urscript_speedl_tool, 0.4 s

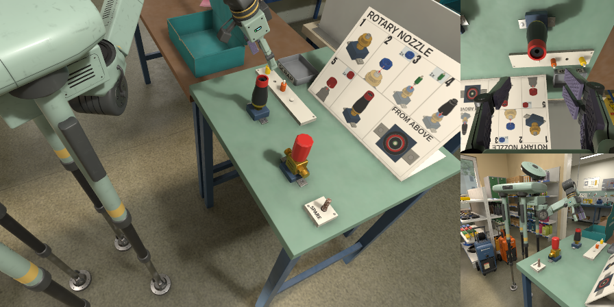R 110 475 698, 42 89 18, -38 0 92, 75. Base. Camera 1543, 3 79 61, 100 -4 0

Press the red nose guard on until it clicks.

speedl(in_tool([0.002, 0.002, -0.022, -0.01, -0.70, 0.00]), a=5)
rq_move(95)
set_base([0.000, 0.000, 0.000])
